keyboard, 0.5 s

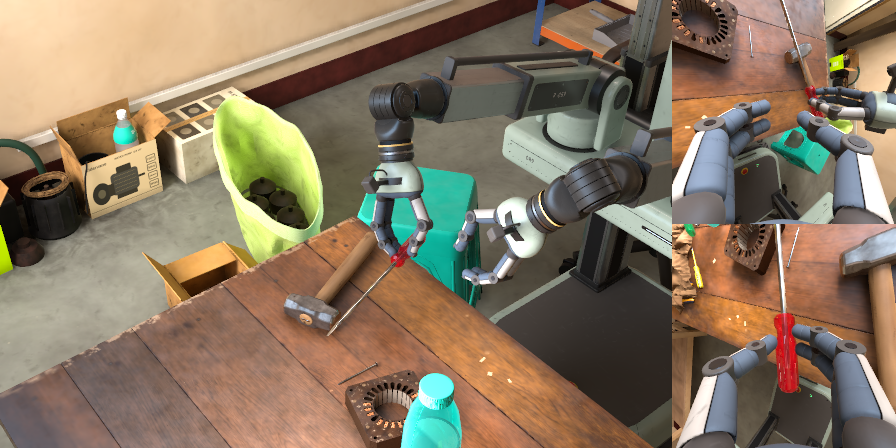R 115 976 1184, 9 86 -50, -75 39 53, 17, tips 0 -16 144, 12 17 146, -12 20 146. L 205 910 1080, -59 76 27, -37 -56 74, 29, tips 0 23 145, 12 -23 146, -12 -23 146. Camera 1112, 0 62 79, 100 0 0

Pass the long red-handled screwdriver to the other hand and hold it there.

R> d8 r11 w9 k3 q1 l2 x15 thumb 0 -1 1 L> a58 f7 w22 i12 q11 l7 z3
